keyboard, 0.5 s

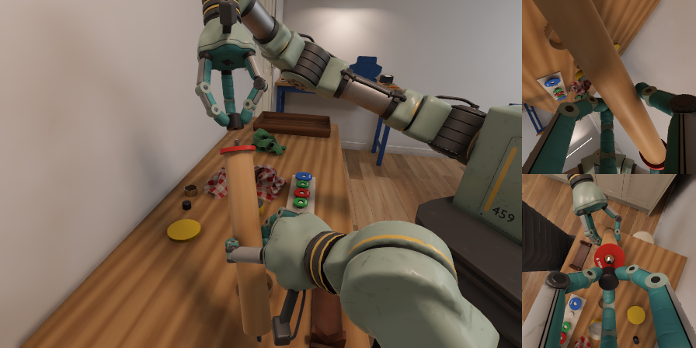R -40 124 432, 14 87 -47, -92 29 26, 20, tips 0 -18 145, 15 9 145, -16 9 145. L 8 285 337, -44 47 76, -89 -10 -45, 26, tips 0 47 146, 5 -6 143, -5 -6 143. Base. Camera 513, 1 46 89, 100 -3 0

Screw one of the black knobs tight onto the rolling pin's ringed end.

R> d3 f16 s17 x15 L> x4
